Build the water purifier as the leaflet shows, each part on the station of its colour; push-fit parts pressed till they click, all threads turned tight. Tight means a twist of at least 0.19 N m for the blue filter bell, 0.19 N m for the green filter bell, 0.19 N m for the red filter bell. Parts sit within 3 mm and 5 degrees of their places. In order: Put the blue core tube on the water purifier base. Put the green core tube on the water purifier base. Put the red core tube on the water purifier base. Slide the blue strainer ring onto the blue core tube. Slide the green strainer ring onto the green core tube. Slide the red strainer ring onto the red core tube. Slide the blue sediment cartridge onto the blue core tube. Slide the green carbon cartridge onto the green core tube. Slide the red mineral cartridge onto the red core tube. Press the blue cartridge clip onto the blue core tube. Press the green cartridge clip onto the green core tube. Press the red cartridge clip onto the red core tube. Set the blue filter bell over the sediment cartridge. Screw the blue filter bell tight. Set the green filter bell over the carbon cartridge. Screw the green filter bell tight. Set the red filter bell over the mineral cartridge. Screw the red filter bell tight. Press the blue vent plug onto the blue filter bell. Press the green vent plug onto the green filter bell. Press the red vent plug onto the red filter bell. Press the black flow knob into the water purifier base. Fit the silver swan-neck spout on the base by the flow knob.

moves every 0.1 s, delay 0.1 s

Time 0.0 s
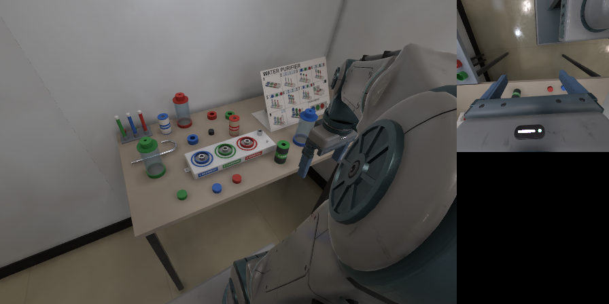C544 R559604343500600501412501453110e527524263 E472544

hold
R500497500
R500491500e500491500
R500482500e500482500
R500475500e500476500
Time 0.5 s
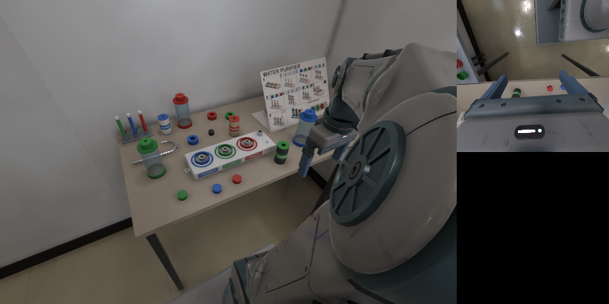C544 R559603343500600501412501453110e527525263 E472544

R500472500e500477499
R500474500e500478499
R500478500e500478500
R500480500e500478501
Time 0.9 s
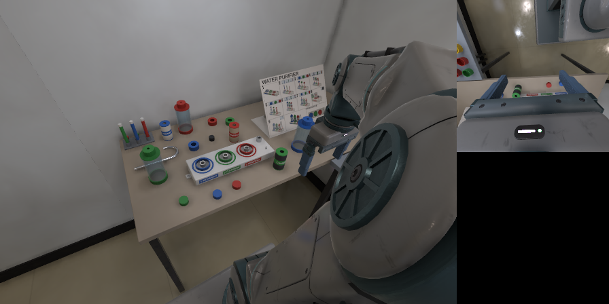C544 R559602343500600501412501453110e527525262 E472544

R500482500e500478501
R500489500e500482502
hold
hold
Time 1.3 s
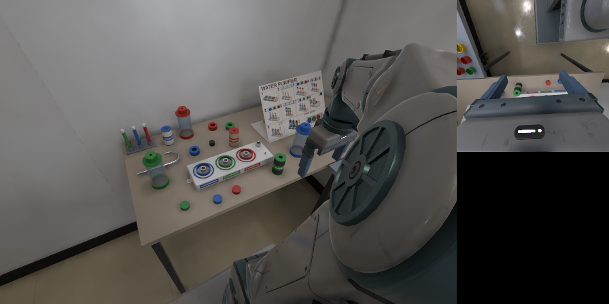C544 R559604343500600501412501453110e527525263 E472544

hold
hold
hold
B500500496
B500500487
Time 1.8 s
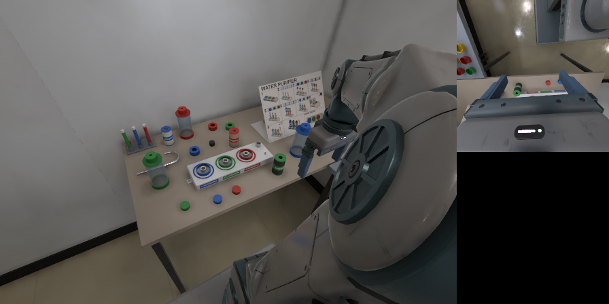C544 R559604343500600501412501453110e527524263 E472544

B500500472
R501500500 B500500456
B500500444
B500500434
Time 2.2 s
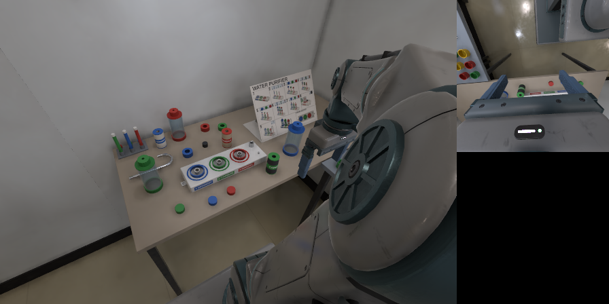C544 R559604343500600501412501453110e527524263 E472544

B500500427
B500500422
B500500420
B500500420
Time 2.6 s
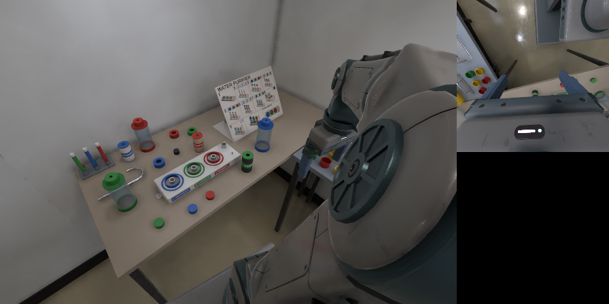C544 R559604343500600501412501453110e527524263 E472544

B500500422
B500500428
B500500437
B500500448
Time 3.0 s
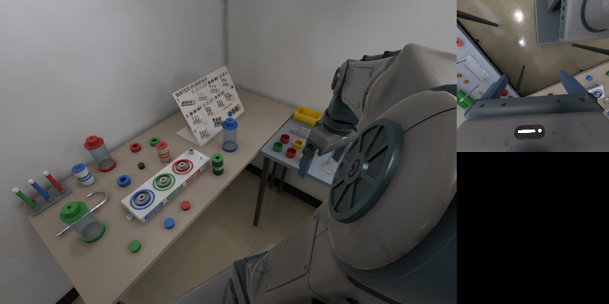C544 R559604343500600501412501453110e527524263 E472544

B500500460
B500500474
B500500489
R499500500 B501500502
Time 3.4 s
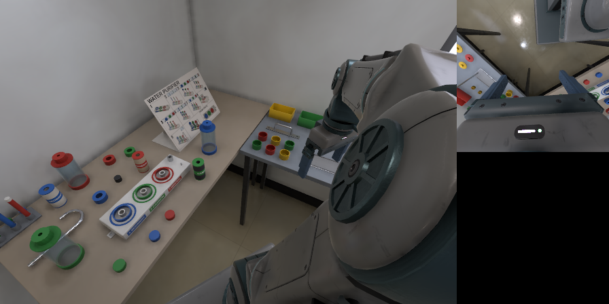C544 R559604343500600501412501453110e527524263 E472544

B504500513
B508500523
B511500533
R499500501 B514501542
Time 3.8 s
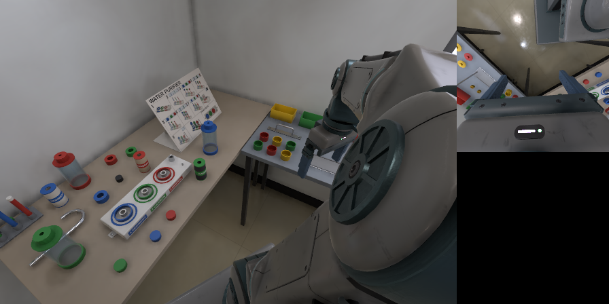C544 R559604343500600501412501453110e527524264 E472544

B517501550
B520501557
B522501563
B524502570
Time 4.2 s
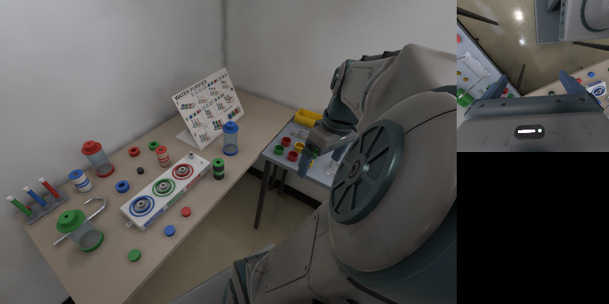C544 R559604343500600501412501453110e527524263 E472544

B526502577
B527502580
R499500501 B528502583
B529503586
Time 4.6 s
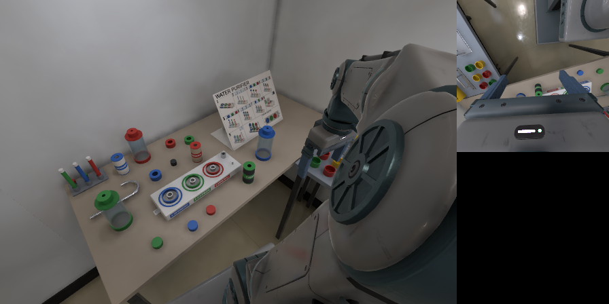C544 R559604343500600501412501453110e527524263 E472544

B530503588
B530503586
B530503583
B529502582
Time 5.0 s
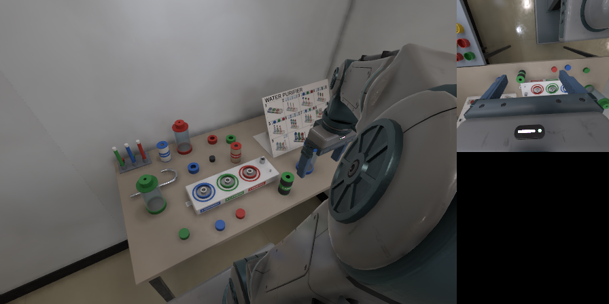C544 R558604343500600501412501453110e527524263 E472544

B528502580
B526502576
B524502572
B522502565
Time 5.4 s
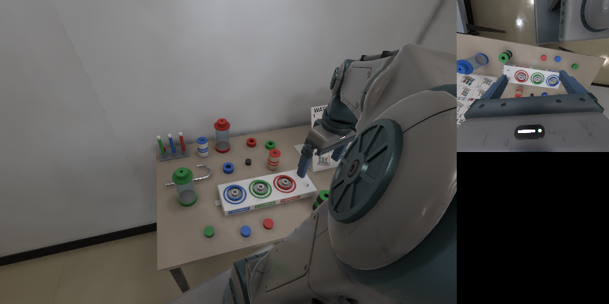C544 R558604343500600501412501453110e527524263 E472544

B520502558
B518501550
B515501541
R501500499 B511501533
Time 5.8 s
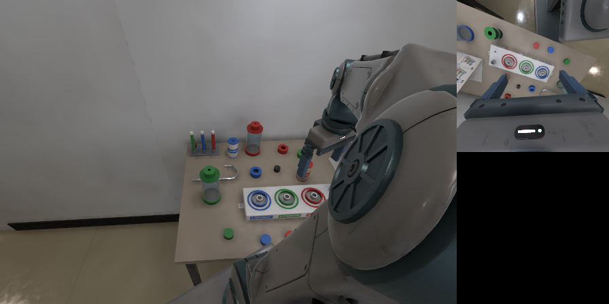C544 R558604343500600501412501453110e527524263 E472544

B508501525
B504501515
hold
hold
